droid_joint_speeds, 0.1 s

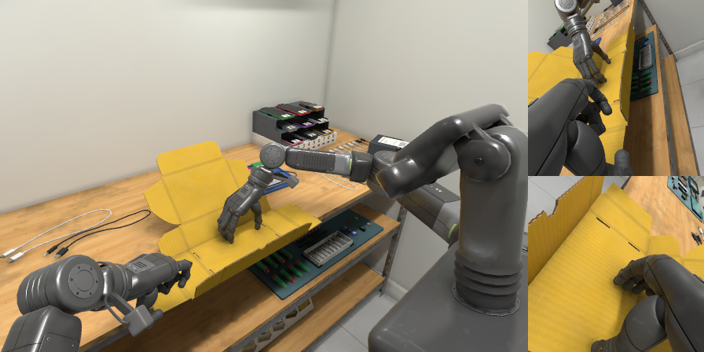R joints 107 24 -88 68 118 -67 -48, 607 -35 837, 0 0 -100, 4 100 0, 77, tips 15 1 124, 20 92 126, 4 92 125, -13 95 122, -27 94 107. L joints 85 75 -54 111 121 -66 -37, 460 244 906, 8 -23 -97, -33 91 -24, 30, tips 16 -16 107, 16 -78 108, 6 -44 74, -10 -40 66, -22 -39 60. Torso joints 133. Base. Camera 53 392 1384, 66 -59 -47, -66 -75 3

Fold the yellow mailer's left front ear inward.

[0.00, 0.00, 0.00, 0.00, 0.00, 0.00, 0.00, 0.20, 0.000, 0.000, 0.000, 0.000, 0.000, 0.000, 0.000, 0.000, 0.000, 0.000, 0.000, 0.000, 0.000, 0.000, 0.000, 0.00, -0.02, 0.01, -0.07, 0.07, -0.07, -0.10, 0.68, 0.000, 0.000, 0.000, 0.000, 0.000, 0.000, 0.000, 0.000, 0.000, 0.000, 0.000, 0.000, 0.000, 0.000, 0.000, 0.000, 0.000, 0.000, 0.00]
